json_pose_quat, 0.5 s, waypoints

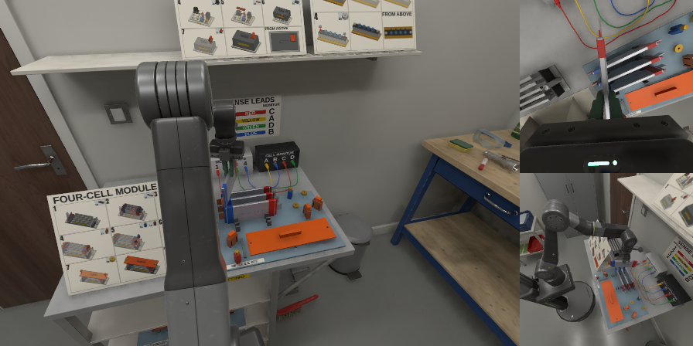R 604 -191 210, -1 0 -100, -48 -88 0, 10. Base. Camera -86 -34 711, 75 -30 -58, -37 -93 0
{"arm": {"position": [0.604, -0.191, 0.210], "rotation": [0.000, 0.969, -0.245, -0.003], "gripper": 0.010}, "base": [0.000, 0.000, 0.000]}

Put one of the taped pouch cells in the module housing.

{"arm": {"position": [0.691, -0.117, 0.203], "rotation": [0.003, 0.998, 0.070, 0.002], "gripper": 0.000}}
